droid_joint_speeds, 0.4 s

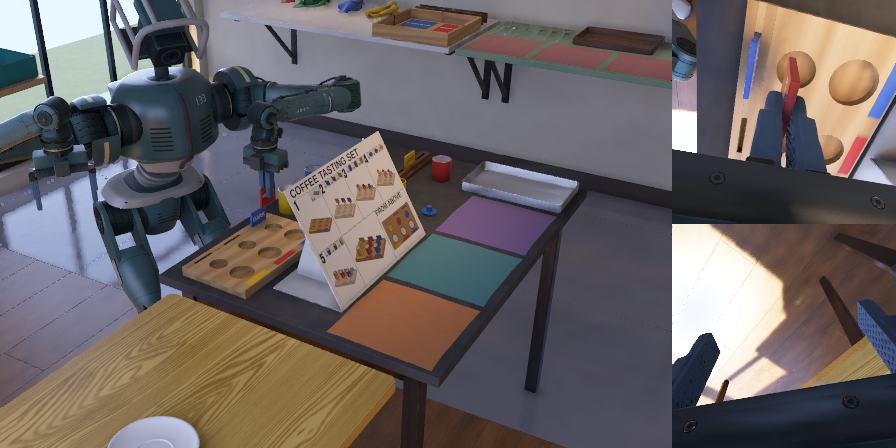R joints 126 88 -94 125 -69 116 -123, 284 -374 213, -1 -1 -100, 25 97 -1, 110. L joints 99 37 -87 120 100 -94 14, 360 109 125, 0 1 -100, 93 36 0, 5. Torso joints 244. Base. Camera 1945 -839 1007, -71 52 -47, 59 80 0

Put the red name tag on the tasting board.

[0.00, 0.00, 0.00, 0.00, 0.00, 0.00, 0.00, 0.00, -0.02, -0.68, -0.08, -0.43, -0.07, 0.11, 0.24, 0.95, 0.000, 0.000, 0.000, 0.000]
